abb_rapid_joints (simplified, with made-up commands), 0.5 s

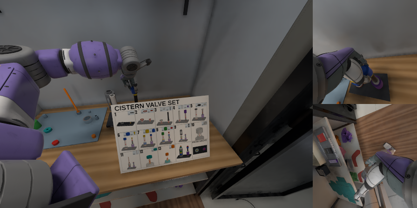R joints -22 30 -9 104 -100 42 -116, 140 -107 677, 11 99 -12, 17 -14 -97, 96, tips 15 -12 123, 21 106 124, 4 106 125, -13 107 122. L joints 144 73 -121 104 60 -87 107, 508 456 1041, 14 -5 -99, -30 -95 0, 29, tips 16 -23 125, 25 -67 126, 6 -67 125, -10 -43 56. Torso joints 440. Base. Head 35 37. Camera 153 50 1338, 65 45 -61, 57 -82 0
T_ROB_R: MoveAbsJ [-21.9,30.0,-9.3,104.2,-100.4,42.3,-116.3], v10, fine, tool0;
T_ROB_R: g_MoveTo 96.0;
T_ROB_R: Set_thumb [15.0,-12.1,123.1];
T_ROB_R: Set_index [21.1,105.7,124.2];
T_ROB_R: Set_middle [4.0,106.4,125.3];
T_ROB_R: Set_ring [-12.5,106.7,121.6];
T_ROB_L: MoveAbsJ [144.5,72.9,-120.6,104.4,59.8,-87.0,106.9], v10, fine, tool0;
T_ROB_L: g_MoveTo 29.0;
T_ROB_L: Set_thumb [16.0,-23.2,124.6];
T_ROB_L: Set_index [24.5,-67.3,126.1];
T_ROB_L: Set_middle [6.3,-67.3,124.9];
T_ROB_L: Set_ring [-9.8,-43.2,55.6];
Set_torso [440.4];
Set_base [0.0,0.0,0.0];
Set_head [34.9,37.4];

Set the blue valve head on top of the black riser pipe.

T_ROB_R: Set_thumb [14.9,-12.0,123.1];
T_ROB_R: Set_index [21.1,105.6,124.3];
T_ROB_R: Set_middle [3.9,106.3,125.3];
T_ROB_R: Set_ring [-12.6,106.7,121.6];
T_ROB_L: MoveAbsJ [143.7,72.7,-120.7,104.2,59.5,-86.4,107.4], v10, fine, tool0;
T_ROB_L: g_MoveTo 14.1;
T_ROB_L: Set_thumb [17.1,-33.0,122.7];
T_ROB_L: Set_index [23.6,-61.1,124.8];
T_ROB_L: Set_middle [6.2,-64.6,124.1];
T_ROB_L: Set_ring [-9.8,-43.3,56.0];
